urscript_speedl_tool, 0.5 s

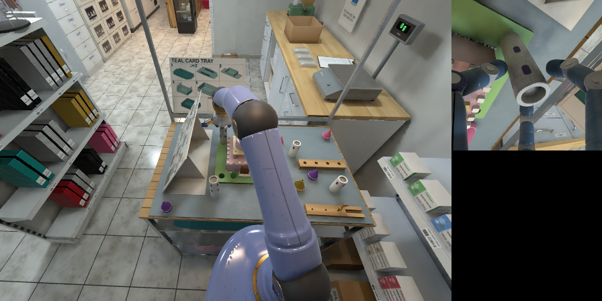R -13 624 668, 1 94 34, 2 -34 94, 50, tips 0 -33 147, 28 17 147, -29 16 146. Base. Camera 758, 0 77 64, 100 0 0

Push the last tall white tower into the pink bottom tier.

speedl(in_tool([-0.009, -0.040, -0.164, 0.10, 0.00, 0.02]), a=5)
rq_move(164)
set_thumb([0.000, 0.000, 0.000])
set_index([0.000, 0.000, 0.000])
set_middle([0.000, 0.000, 0.000])
set_base([0.000, 0.000, 0.000])
